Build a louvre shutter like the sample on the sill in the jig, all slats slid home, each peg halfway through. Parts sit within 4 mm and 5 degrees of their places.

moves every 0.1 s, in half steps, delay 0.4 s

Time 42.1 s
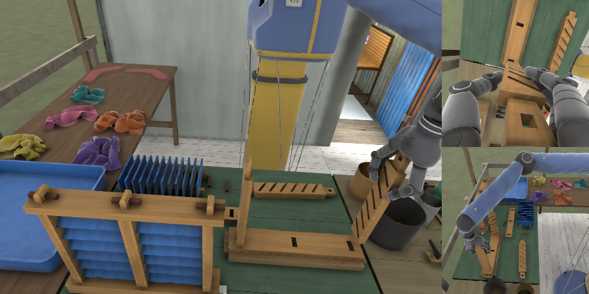C537 R614622378488599506486492599045t500466676i515526676m485541679e557502453

R493504499500502500500
R493506499
R493506499
R496504499
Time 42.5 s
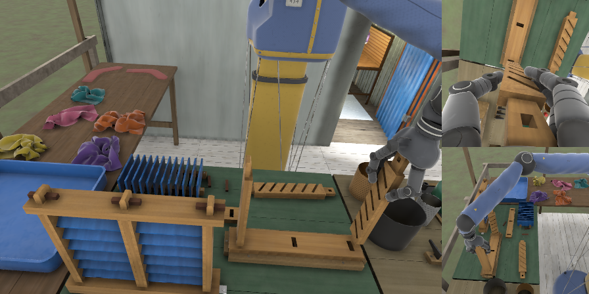C537 R613624378487599506486492599045t500466676i515526676m485541679e557502453

R497502500
R499500502
R497500503498502499500
R499504502
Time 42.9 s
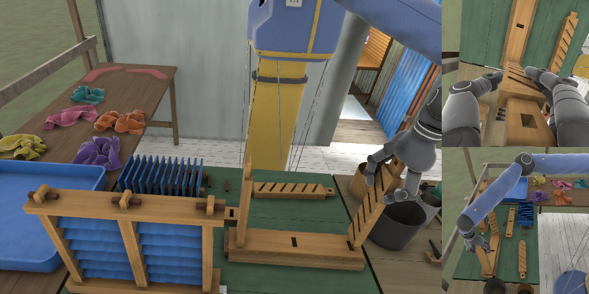C537 R611625377488599507486492599045t500466676i515526676m485541679e556504452

R500508503500500500500
R500510506
R500512506
R500514506498500499500
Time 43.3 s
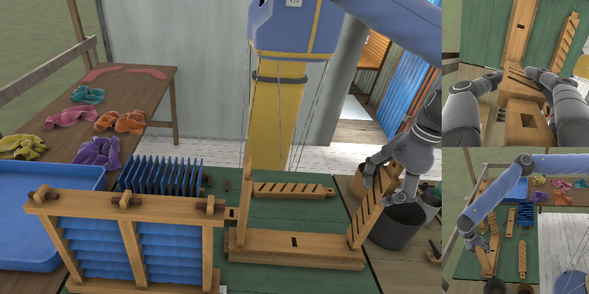C537 R610627376488599506487492599045t500466676i515526676m485541679e555504452

R500516506
R499518504
R500520503
R502512504
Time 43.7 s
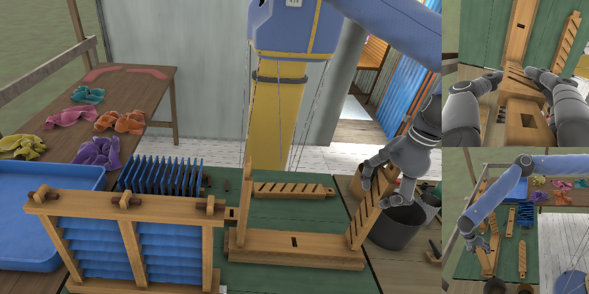C537 R610630376488599506487492599045t500466676i515526676m485541679e555506452

hold
R502502504
hold
Rt500513497i500499500m500483497
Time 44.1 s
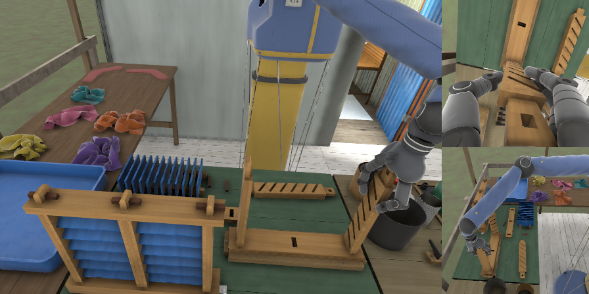C537 R610634377488599506487493599045t500466676i515526676m485541679e555509451

Rt500505499i500499500m500494499
R502500504t500499500i500501500m500501500
R502498504t500498500i500503500m500502500
R502494504t500497500i500505500m500503500
R502472504t500496500i500505500m500504500
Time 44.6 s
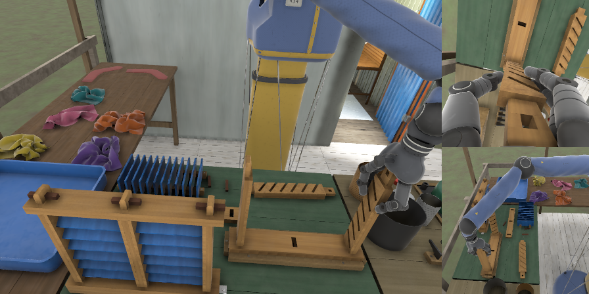C537 R610634376488599506487493599046t500465676i515526676m485541678e555509451

R502442504t500488500i500516502m500510500
R500416503i500515502m500507500
R500402503t500493500i500513502m500502500
R502400504m500497499e514440512
R502400507i500503500e522426517
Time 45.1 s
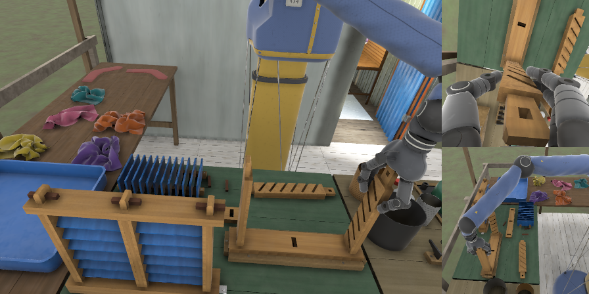C537 R610631376489599506487493599054t500461676i515531676m485545678e554508452

R501404517e514428517
R501414535t500503500i500498500m500496500
R499448568500500503500m500498500e470444514
R496484597t500509499i500493499m500494500e457448513
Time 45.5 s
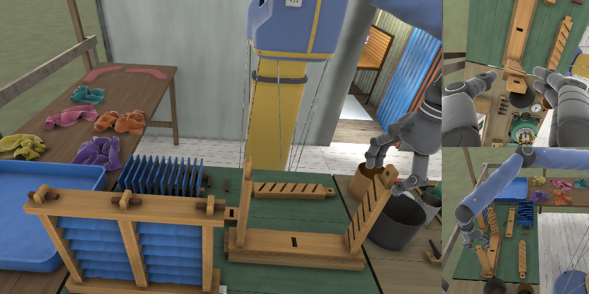C537 R610610377489599505487493599072t500452676i515545678m485548678e552494453

R498516609500498503500t500502500i500498500m500498500e455472506
R496534605502498504500t500499500i500501500e460496500
R496552597i500502501e467518492
R497564590503498503500e475530489
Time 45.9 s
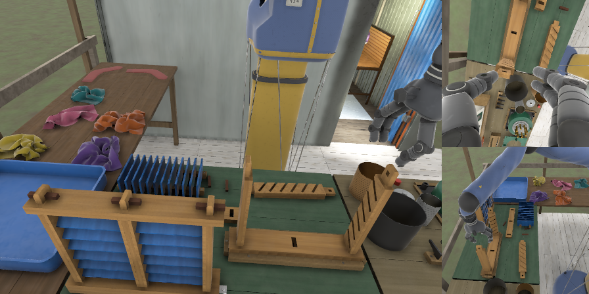C537 R610596387487599504487494599068t500454676i515544678m485545678e547477457

R495576583502498504500
R496582575500498506500
R495586567
R495590561500498503500
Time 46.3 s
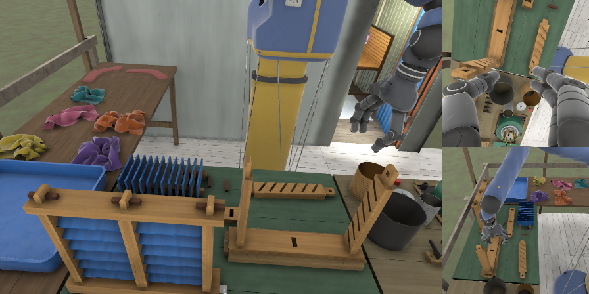C537 R608605409485599504486494599065t500455676i515543678m485543678e537473458

R493594557499498504500
R492596552499498504500e504576483
R494598547499498504500
R493600544
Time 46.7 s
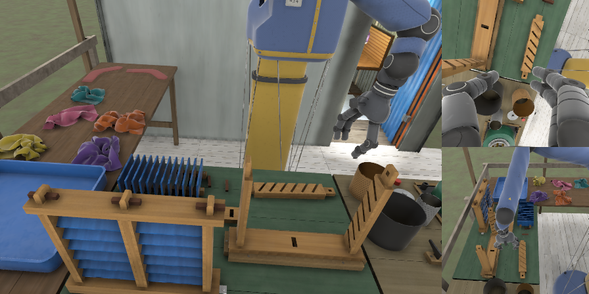C537 R606623424482598503484494599066t500455676i515543678m485543678e534482455

R496600541499498504500
R493600539499498504500
R493602536499498504500e524574494
R494600532497498503500
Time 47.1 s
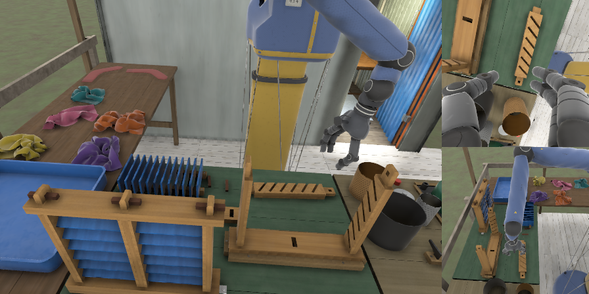C537 R604645434479598503483494598066t500455676i515543678m485543678e535497451

R496588526497498503500
R496574520499498502500
R501558511e499564502
R500546506e487568502
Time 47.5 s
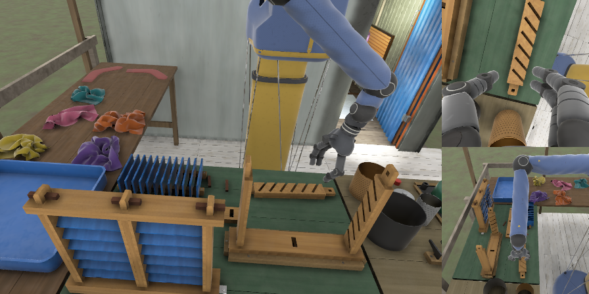C537 R602668442476597502482493598066t500455676i515543678m485543678e540513450

R500526506e487546502
Re493518502
hold
hold
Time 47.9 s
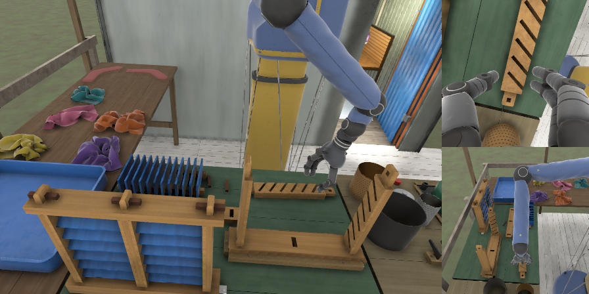C537 R601683445475597501481494598066t500455676i515543678m485543678e543527450

hold
hold
R500498500
R501498498
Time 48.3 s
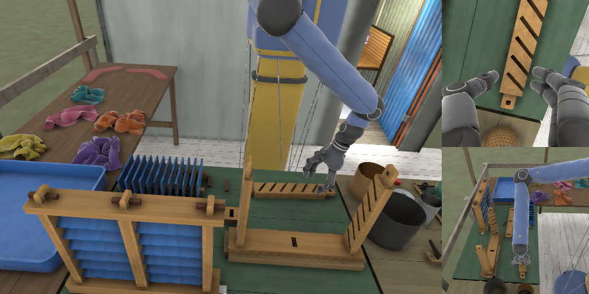C537 R601686445475597501481494598066t500455676i515543678m485543678e541533450

hold
hold
hold
R502514504
R502532504502500501500
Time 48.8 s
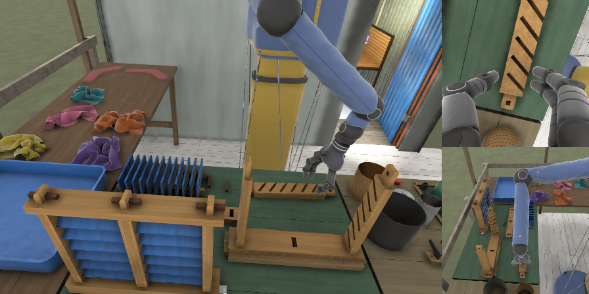C537 R600686445475597501481494598066t500455676i515543678m485543678e541533450

R502540504
R502536504e503550505
R502528504499500502500e495550506
R502522504e492544506
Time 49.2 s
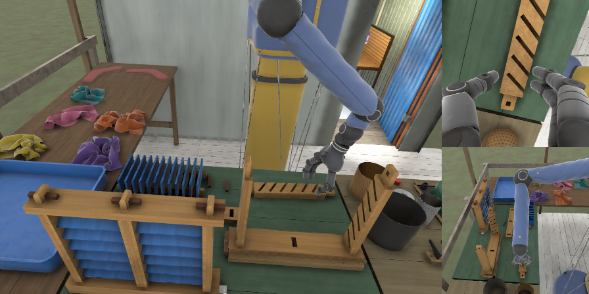C537 R601688445475597501481494598066t500455676i515543678m485543678e541534450

R502510501
R502502501500500500500
hold
Rt500504500m500496500
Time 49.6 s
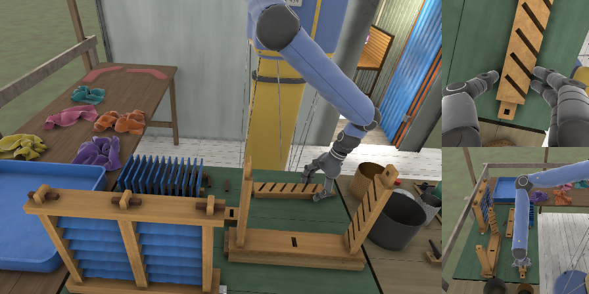C537 R601696446474596502481493598066t500455676i515545678m485543678e542543451

Rt500505500i500500499m500495500
hold
Rt500505500m500495500
Rt500504500m500496500
Rt500502500i500497500m500498500
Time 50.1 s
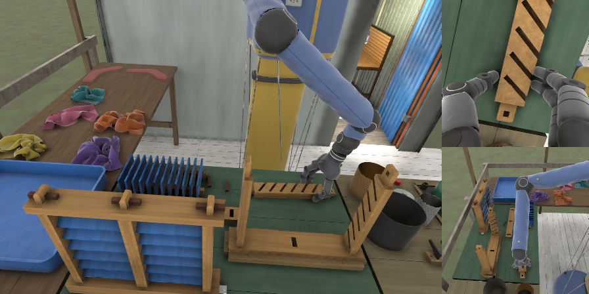C537 R600697446474596502481493598066t500455676i515544678m485543678e541546452

Rt500508498i500492499m500494499
Rt500514497i500488499m500490498
R502494501t500515496i500487498m500488497
R500476500500500503500t500516496i500487498m500487497
R497452500500500506500i500487498
R493428502501500508500m500488498
R485410503502500510500i500487498
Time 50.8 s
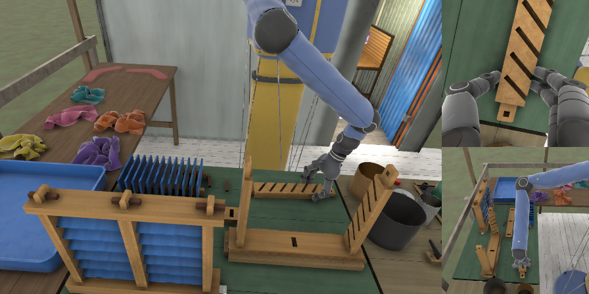C537 R600697446474596502481493598057t500461676i515544678m485538678e541546452

R475398502504500511500
R466394500502500513500e498422493
R457400500502500513500t500515497i500492499m500486497
R451406502502500513500t500516497m500482497e507396501
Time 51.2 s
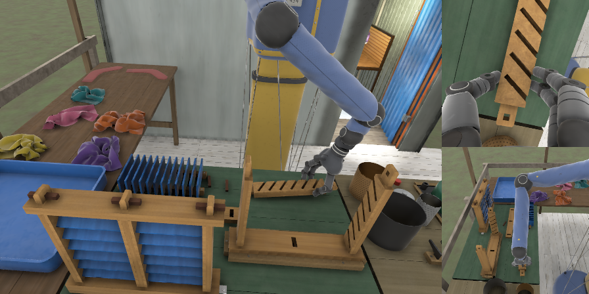C537 R599688446471596502482492598056t500461676i515543678m485537677e541540451

R441410501504500514500e519372506
R433410501504500514500t500514497i500495499m500481496e509376511
R425418501502502513500e487402512
R416426502502502513500e468428512
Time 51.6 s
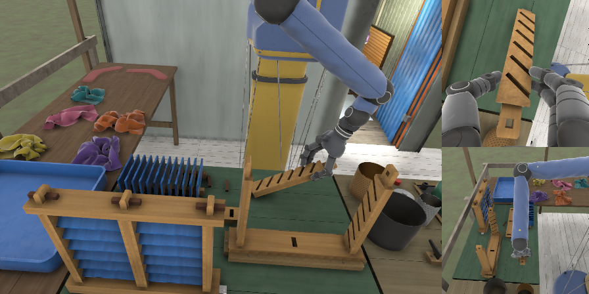C537 R592666445464593503482490598052t500463676i515536677m485539678e537523449

R408434502505502510500e447444512
R405442500e429446515
R412456501501500493500e408444521
R425470504501500480500e380454529
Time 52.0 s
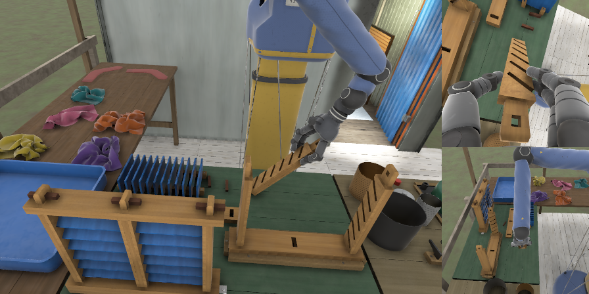C537 R577648445456590504483488598048t500465676i515530676m485540679e537497451

R431478504501500474500e355470536
R431484504501500472500e346484544
R432488502501502472500
R432490502501502472500
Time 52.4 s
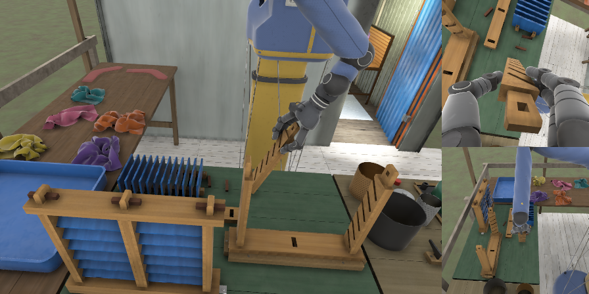C537 R557637445456590505483486598047t500465676i515529676m485540679e520484455

R435494502501500474500
R451502502500500479500
R472512502500500487500e415546535
R487524502501500493500e440568517
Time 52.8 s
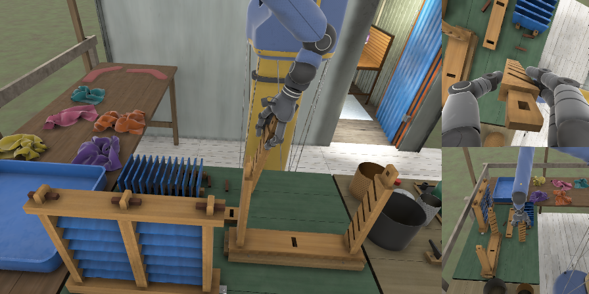C537 R542633445475597505481490598047t500465676i515529676m485540679e488478464

R497536503501500498500e459574504
R503532503e479560497
R503518503
hold
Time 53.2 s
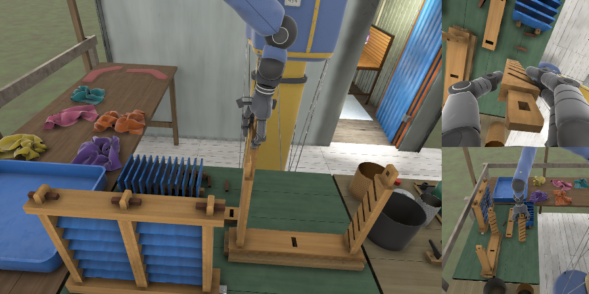C537 R532633445491599505480493598047t500466676i515529676m485541679e463482475

Rt500512497m500481496
hold
Rt500517495i500495499m500475494
R503502503t500519495i500494499m500474494e493522499
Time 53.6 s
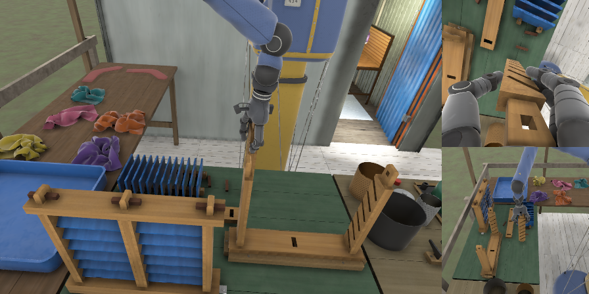C537 R531638444492599506480493598047t500465676i515529676m485541678e457492476

R504494501t500520495i500493499m500473494e487526502
R504488498m500473493e490522502
R508476494e497508500
R513466488t500518495i500501500m500476494
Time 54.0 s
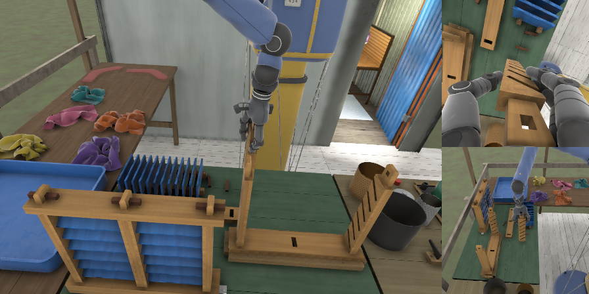C537 R531638445492600505480493598047t500465676i515528676m485540678e457492476

R521460479t500516496i500502501m500477495
R525458468500502500500t500515496i500504501m500478495
R529458457t500514497m500479496
R534460445
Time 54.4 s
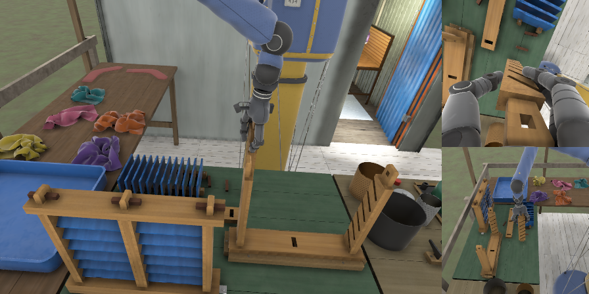C537 R531636444491599506480493598043t500466676i515522675m485541678e455495476

R541466435500502500500m500477495e553480472
R546470426t500514496i500501500e567472468
R551474420499502502500t500513496e573482465
R552478415e574498463
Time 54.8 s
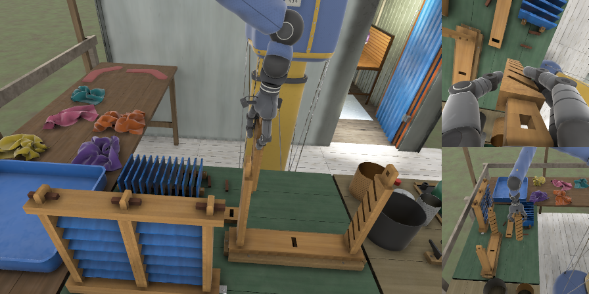C537 R536628436492599506481493598045t500466676i515525675m485541679e459491474

R553484414498502499500e574506463
R555488412
R552490415497502500500
R551494420t500515496m500477494
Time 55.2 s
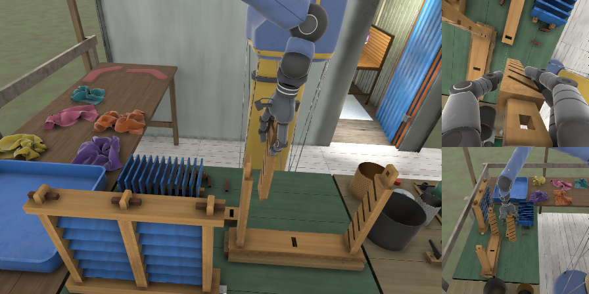C537 R545622420491599506482492598045t500466677i515526676m485541679e473486468

R546496426497502500500
R541498435497502500500
R534500445497502500500
R529502457
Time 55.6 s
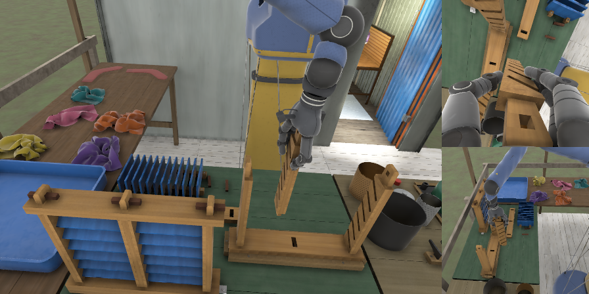C537 R556620401492599507483492598046t500465677i515526676m485540679e490488460

R522502469
R517500478
R512500486
R507500492
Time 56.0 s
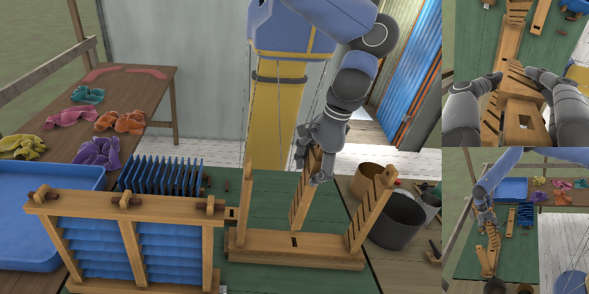C537 R565621386492599507485492599046t500465677i515526676m485540679e506492455

R505498497
hold
hold
hold
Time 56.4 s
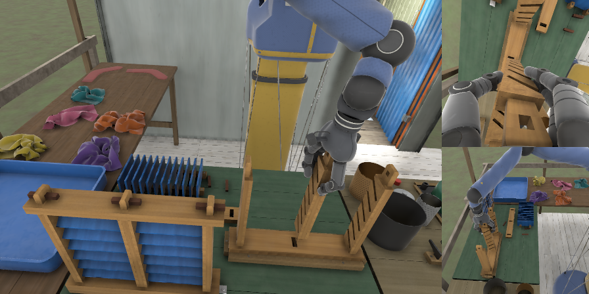C537 R569622380492599507485492599046t500465677i515526676m485540679e512494453

R503496503
hold
R505496504
hold
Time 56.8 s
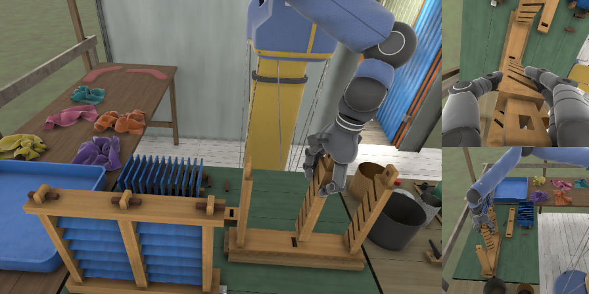C537 R569623379492599506485493599046t500465677i515526676m485540679e513495453

hold
hold
R500498503
R500498503500502500500
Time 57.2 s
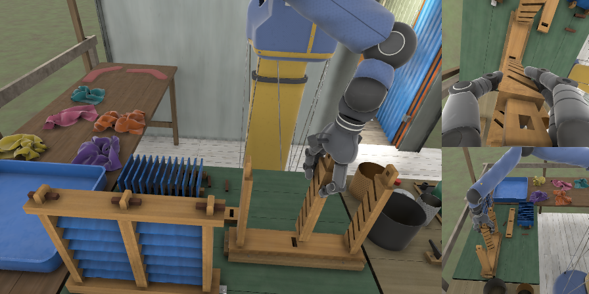C537 R569623379492599506485493599046t500465677i515526676m485540679e513495453

R499500502
R497500500
R494502500e507506498
R494502500
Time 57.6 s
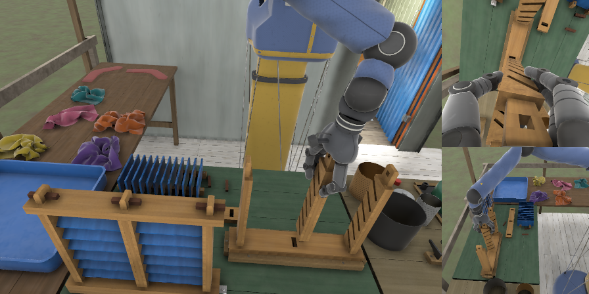C537 R569623379492599506485493599046t500465677i515526676m485540679e513495453

R496500502
R493502502
R494502500
R496502502
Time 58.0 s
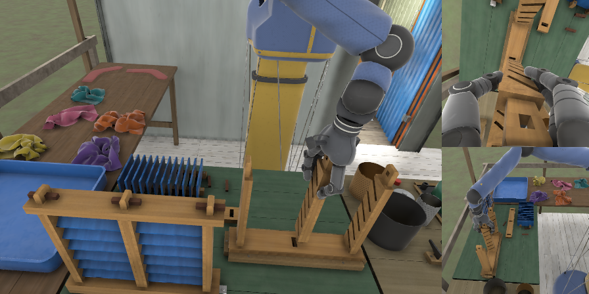C537 R568624379492599506486493599046t500465677i515526676m485540679e513495453

R499498502
R499498502
R500502503
R502508504
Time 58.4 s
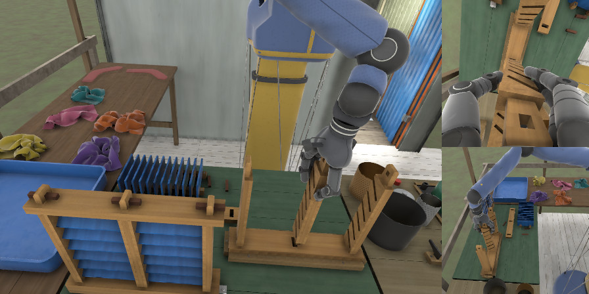C537 R567625379492599506486493599046t500465677i515526676m485540679e512496453

R499508504498502499500
R495508506498502496500
R493512508498500496500
R495516506
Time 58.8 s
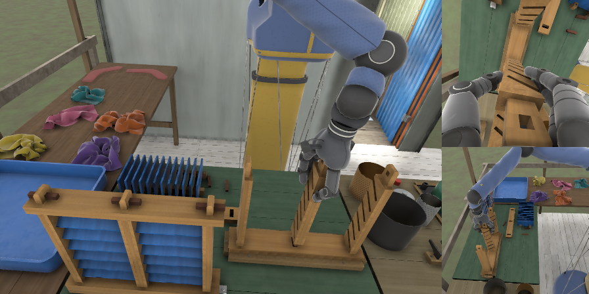C537 R566627379492599506486493599046t500465677i515526676m485540679e512497453

R502520504
R503520503
R503512503
hold
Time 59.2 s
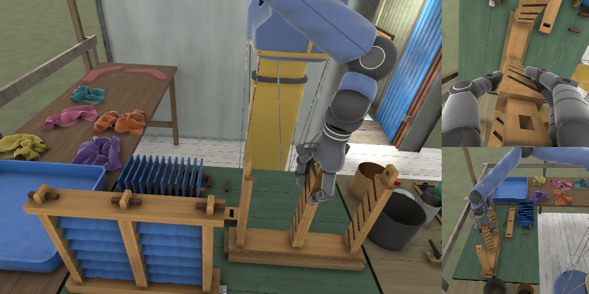C537 R565630379494600505486494599046t500465677i515526676m485540679e508499453

hold
Rt500512497i500499500m500482496
R502498504t500504499i500499500m500494499
Rt500499500i500501500m500501500
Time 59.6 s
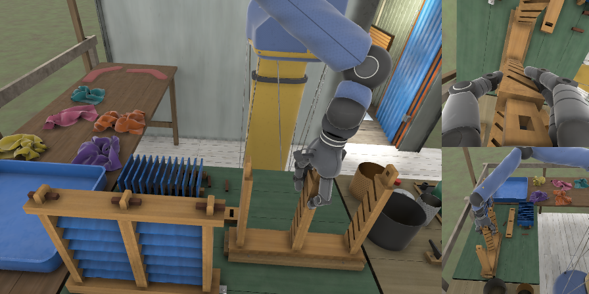C537 R564634379494600505486494599045t500465677i515526676m485540678e508501453

R503494503t500498500i500503500m500502500
R503470503t500497500i500505500m500503500
R503442503t500496500i500505500m500504500
R502416504t500488500i500515502m500510500
R502402504t500490500i500515502m500506500e501446511
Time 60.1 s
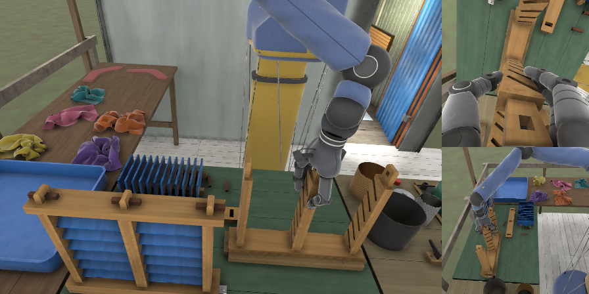C537 R564634379494600505486494599047t500464677i515526675m485541678e508501453

R502398504t500493500i500513502m500502500e505442512
R500402503500502500500i500507501m500497500
R492418512500508500500
R479440527502514501500t500504500i500496500m500496499
